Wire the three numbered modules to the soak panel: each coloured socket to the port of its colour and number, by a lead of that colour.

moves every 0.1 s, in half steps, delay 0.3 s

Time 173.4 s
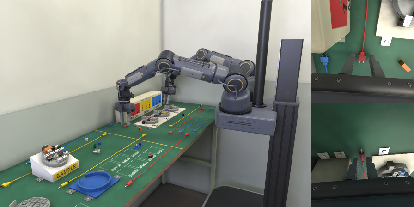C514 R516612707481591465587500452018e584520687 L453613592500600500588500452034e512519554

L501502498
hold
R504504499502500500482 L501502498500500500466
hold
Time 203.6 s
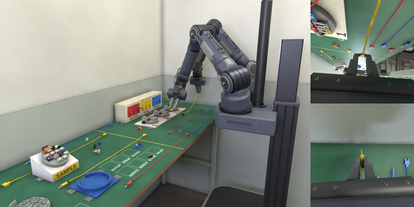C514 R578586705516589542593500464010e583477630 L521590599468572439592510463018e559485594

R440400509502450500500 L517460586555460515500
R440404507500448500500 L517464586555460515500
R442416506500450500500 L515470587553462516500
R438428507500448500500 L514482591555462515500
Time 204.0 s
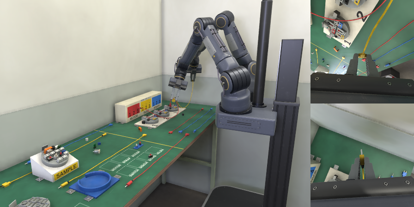C514 R565564707500589546600500500010e600465630 L525581617473589462596528498018e563477587

R440440507500448500500 L514496589555460515500
R440450507500448500500 L513506587555460515500
R441458504500448500500 L515510587553462516500
R441458502500448502500 L513510587555460515500e574518548
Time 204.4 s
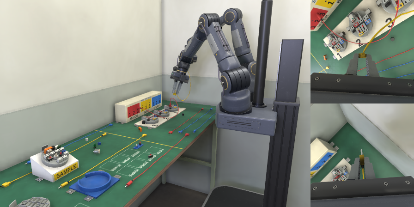C514 R552547709483589542592500538010e614460637 L529576637470595492587531538018e568472584

R443460504500450502500 L512512583553460516500
R447462503500452500500 L511516576549464515500
R455468501500458500500 L508524566543470514500
R469476499500472502500 L505542544531478509500
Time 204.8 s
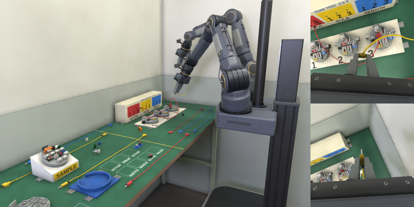C514 R539537710468589532571500570010e618460647 L531578656457589518567517572018e580474591

R483486498500484502500 L503558522518488506500
L501572506
R499498496 L502570500
L501554496
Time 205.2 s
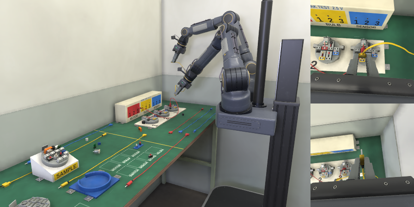C514 R530531711460589523550500586010e616463653 L533586669446578531550500587018e599485603

L501536496
L501518498
hold
hold
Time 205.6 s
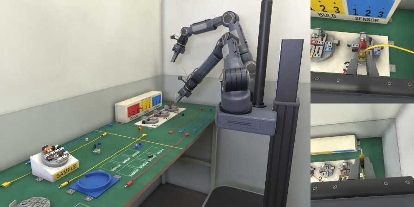C514 R529531711460589522549500587010e616463654 L533598670445577532549499587018e604497611

hold
hold
L500502498502500500500
L499508496
L499514496
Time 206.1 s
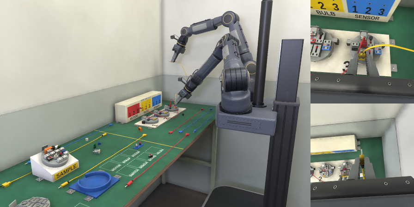C514 R530531711460589522549500587010e616463654 L533601670445577532549499587018e604499612

L500514498
L500514498
L501512498
L501512498
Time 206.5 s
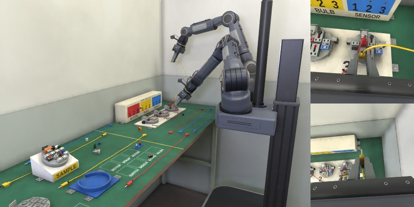C514 R530531711460589522549500587010e616463654 L533602670445577533549498587018e604500613

L501514498500500498500
hold
hold
hold
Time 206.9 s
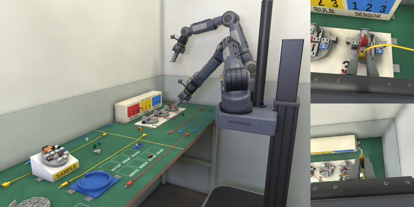C514 R530531711460589522549500587010e616463654 L533604670444576533549498587018e605502614

hold
L501520496
L503526495
L503526495
L503524495
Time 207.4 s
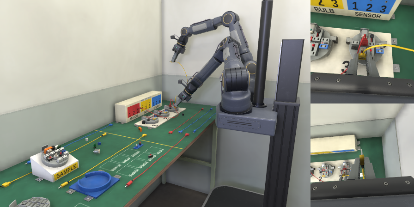C514 R530531711460589522549500587010e616463654 L533604670444576533549498587018e605503614

L503508495
L501496498
L501492498
hold
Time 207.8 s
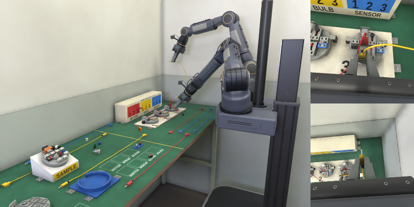C514 R530531711460589522549500587010e616463654 L533606670444576534549498587018e606504615

hold
hold
hold
L501492498500500502512
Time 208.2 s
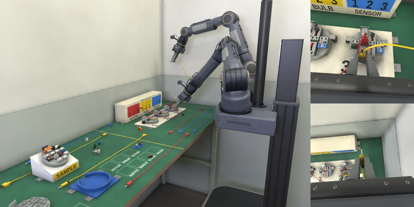C514 R529531711460589522549500587010e616463654 L532606670445577532549498587018e604502614

hold
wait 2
L501502496500498500500
hold
L505496495
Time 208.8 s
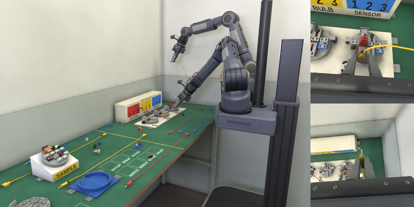C514 R530531711460589522549500587010e616463654 L532605670445577533549498587030e604502614

L512486489
R498502492 L523474484
R491514482 L535460477
R481534464 L544448470
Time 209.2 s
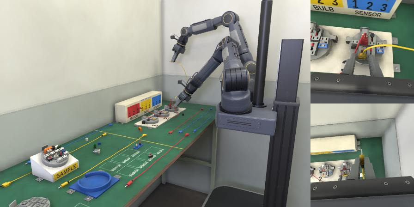C514 R530531711460589522549500587010e616463654 L533605670445577532549498587030e605502614

R468554444 L543444465500498500500
R456570431 L527448452500492498496
R452580421 L501460436501480496500
R451584417 L472472418501470496500
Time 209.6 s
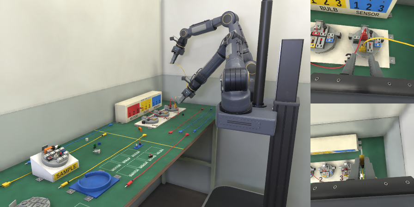C514 R527535708460589522549500587010e614463653 L540597665445577532549498587030e611495609

R451582419 L447480404501462496500
R451582419 L437484394500456494500
R451582419 L432486391500454492500
R451582419500500500500 L432486393500452494500e446474489
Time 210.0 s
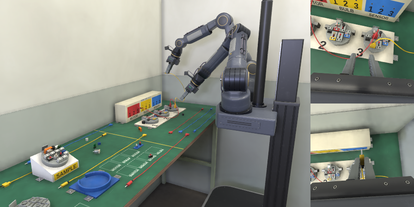C514 R518550694460589522549500587010e603466647 L542588655443578527539497592030e614485601

R451582419 L432486393500452494500e444478489
R454582429 L432486391502454493500
R462578448 L434486393502456493500
R473574467 L436486392500454494500
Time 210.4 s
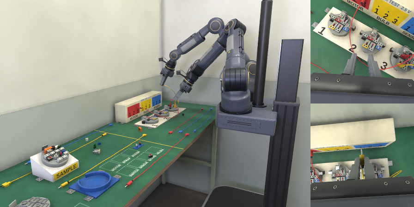C514 R506571675460589522549500587010e589473638 L526585629442581506503495600026e605480598

R483566488 L437488396500454494500
R490556500 L437486396500454494500
R492540502 L437486396500454494500
R496522501 L437486394500454494500
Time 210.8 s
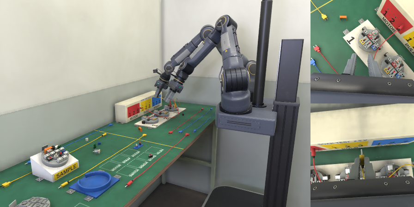C514 R497589663461589523549500587010e576485630 L511582605448584487468494594026e592475594

R500508502 L436484392500454494500
L440486398500454494500
L443486405500456494500
L450488416501462496500
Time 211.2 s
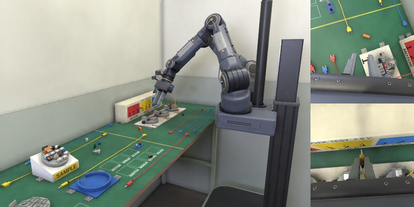C514 R495599663460589522549500587010e571491630 L496579583460587472437496578026e576474590

L467490440501476498500
L481492466500486498500
R504498499 L493496487500494500500
hold
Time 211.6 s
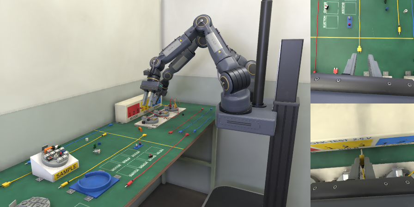C514 R495599663460589522549500587010e571492631 L484577562475589462415499553026e560476585

hold
hold
hold
L502498501
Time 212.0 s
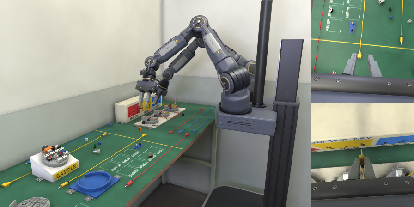C514 R495599663460589522549500587010e571491631 L481576557479589460412500547026e557477583

R502498501 L505498503
hold
hold
hold
R497498503
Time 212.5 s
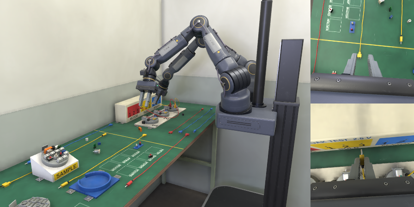C514 R495599663460589522549500587010e571491631 L481576558478589460412500548026e557477583

R490498509
R486498512
R483498513500498500500
R478496512
R478496512
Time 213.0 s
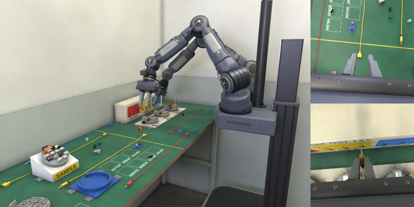C514 R494599664460589522549500587010e571492631 L481576558478589460412500548026e557477583

R479496514
R479496514
R482498511
R485496508
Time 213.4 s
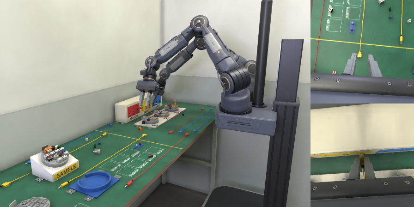C514 R490599667461590522548500588010e569495634 L481576558478589460412500548026e557477583

R495498503
R504498499
R506498499
hold
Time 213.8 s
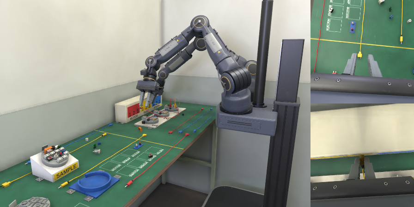C514 R489599667463590521548500588010e568496635 L482576558478589460412500548026e557477583

hold
R504498499500500500512
L502498500
hold
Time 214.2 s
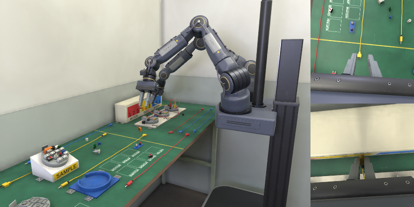C514 R489599667460589522548500588010e569495634 L481576558479589460412500548026e557477583

hold
hold
hold
R504496499
R507488496
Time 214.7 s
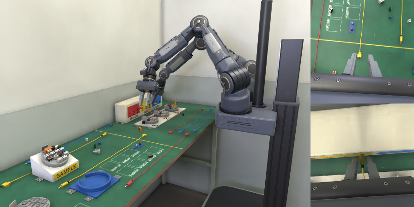C514 R489599667461589522548500588022e569495634 L481576558478589460412500548026e557477583

R511474493 L500498498
R518454489
R526440487501498498512 L500498498
R533442486503490489500 L501498498
R538456488505482480500
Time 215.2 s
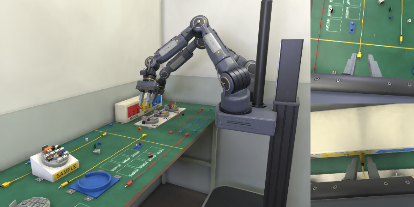C514 R491596666461589522548500588022e570493633 L481576558478589460412500548026e557477583

R545472489509470469500e514484497
R549488490512462458500e501498496
R551496491515458453500
R554498495515456451500
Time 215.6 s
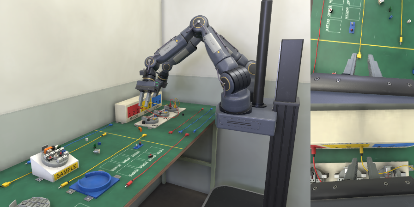C514 R497585663466592521542494591022e577484632 L481576557478589460412500548026e557477583

R552496493515456451500
R552494495515454451500
R552492493515454451500
R552492495515456451500
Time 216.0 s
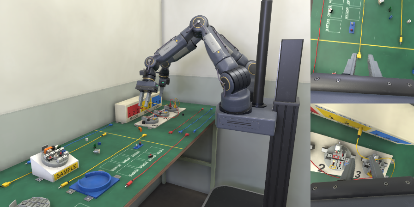C514 R508583662491597524507476597034e577484631 L481576557478589460412500548026e556477583

R550492496515456451500
R549492498515456451500
R549490498515454451500
R549490496513456452500
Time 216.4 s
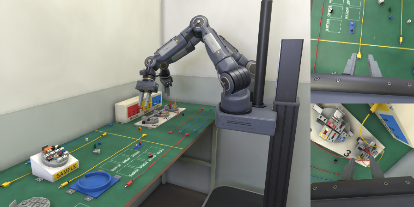C514 R519582660516592536464471589034e575486628 L481576557478589460412500548026e557477583

R547490497513458453500
R539490499513462460500
R531492499511470468500
R520494499507480480500
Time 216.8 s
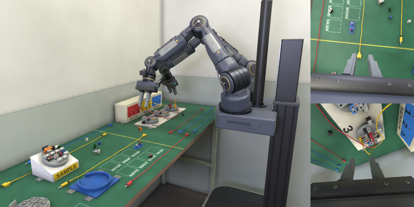C514 R529580660532578553428484567034e574488622 L481576557478589460412500548026e557477583

R511496501503492489500
R504498501
hold
hold
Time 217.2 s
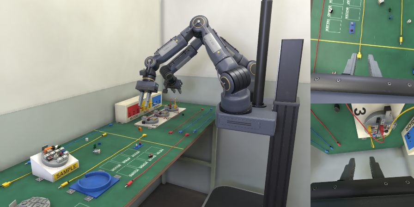C514 R535579660536565567412499548034e574489616 L481576557478589460412500548026e556477583

hold
B500504500
B500512500
B500522500
B499531499
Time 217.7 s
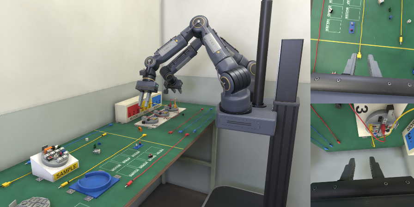C514 R536579660537564568412500547034e573489616 L481576557478589460412500548026e556477583

B499539499
B499546499
B499552500
B498559500
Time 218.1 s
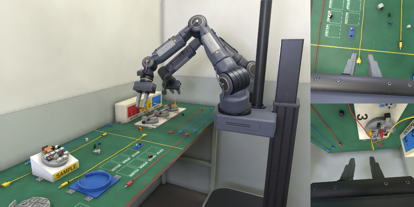C514 R532579653537564567412500548034e570489609 L477576550478589460412500548026e553477576

B498562499
B499566499
B499568500
R502500500 B498569500
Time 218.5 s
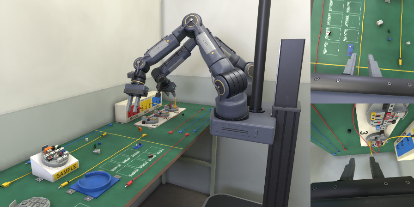C514 R522579633537564567412500548034e559489589 L467576530478589460412500548026e542477556

B498568499
B499568499
B499567499
B498562499
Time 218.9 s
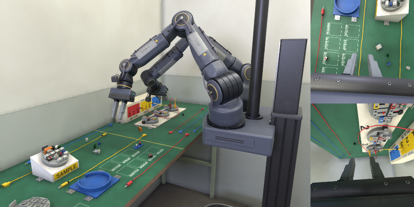C514 R508579606537564567412500548034e546489563 L453576504478589461412500548026e529477530

B498558499
B499551500
B499545500
B499537500
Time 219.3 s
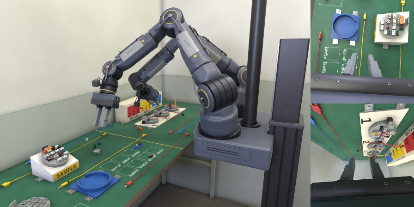C514 R495579581537564567412500548034e533489537 L439576479478589461412500548026e516477504

B499529500
B500520500
B500512499
hold
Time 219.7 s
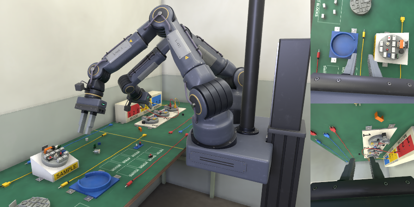C514 R486579563537564567412500548034e524489519 L430576461478589461412500548026e507477486

hold
hold
hold
hold
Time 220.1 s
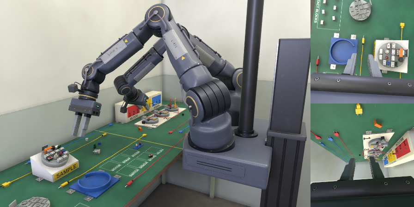C514 R483579558537564567412500548034e521489514 L427576456478589461412500548026e504477481

hold
hold
R501516498 L497498497
R499538496 L490498494
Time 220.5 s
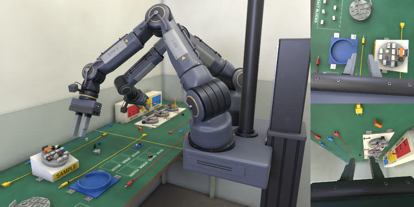C514 R484579558537564567412500548034e521489514 L428576456478589461412500548026e504477481

R494566493 L488498493
R494586491500502500500 L490498492500502500500
R496594493 L495498495
R498584494
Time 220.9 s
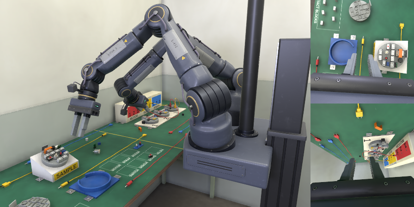C514 R483581557537564567412500548034e519492514 L427576455478589461412500548026e503477481

R501560498
R502536499
R502516499 L502498499
hold
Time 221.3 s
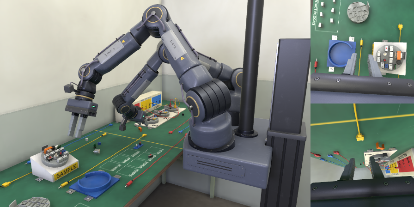C514 R482601556538564567413500549034e512506513 L425576454478589461413500549026e501477480

hold
hold
R502508501
R503520503
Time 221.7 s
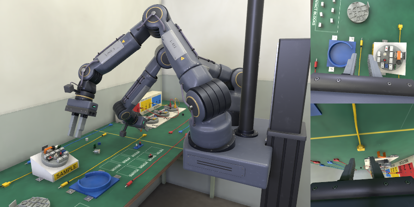C514 R482607556538564567413500549034e510509512 L425576454478589461413500549026e501477480

R505528503
R504528501498498501500
R502522499
R502514499
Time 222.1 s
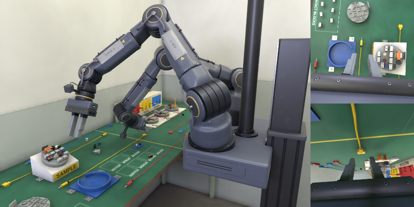C514 R482610556538564567413500549034e510511513 L425576454478589461413500549026e501477480

hold
hold
hold
R502502501500500500467
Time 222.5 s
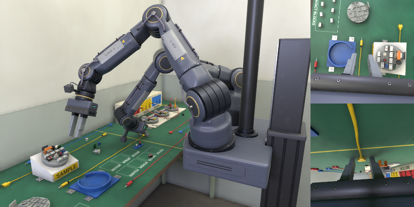C514 R482614556537564567412500548034e509514513 L425576454478589461413500549026e501477480

hold
hold
hold
hold
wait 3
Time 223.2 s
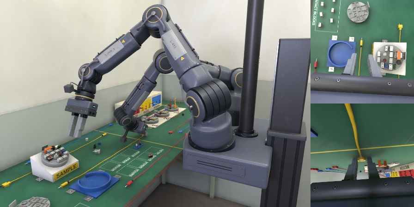C514 R482614556537564567412500548018e508515512 L425576454478589461413500549026e501478480

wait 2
R507494502 L505502503
R507486504 L506506507
Le495500495
R502494501 Le491494482
R502496501 L502500501500500500496e488492478
R509486512 L510518514e491504498
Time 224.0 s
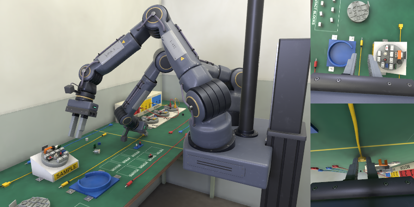C514 R483613557537564567412500548018e509513513 L425577455478589461413500549026e501478481

R518478528 L520540530
R528480544 L531566548
R533488557 L536584561
R537494565 L540592566
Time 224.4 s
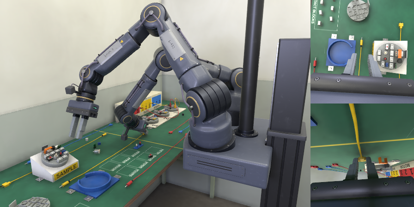C514 R483611558537564567412500548018e509512513 L425579456478589461413500549026e500477478

R540498566 L537590565
R537496563 L529568548
R539496564 L521548534
R536496561e502494524 L513522517
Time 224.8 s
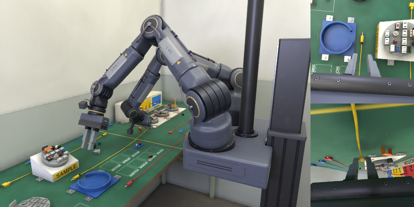C514 R490609569537564567413500549018e511506519 L433596468478589460413500549022e500487490

R535498555
R526496543
R518498530
R510500514
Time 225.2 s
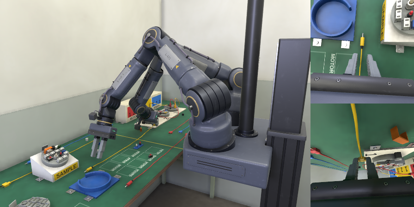C514 R498608583537564567413500548018e512503525 L437608476478589460413500549022e500495497

R505498503
hold
hold
hold
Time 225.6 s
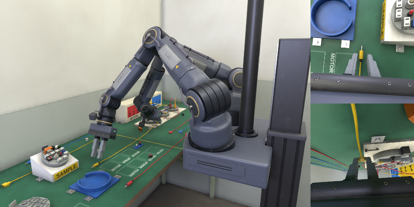C514 R502608590537564567412500548018e512503528 L437607476478589461413500549022e500495497

hold
L501498498
hold
R499500498 L499498498
hold
R502498499
hold
L504504499
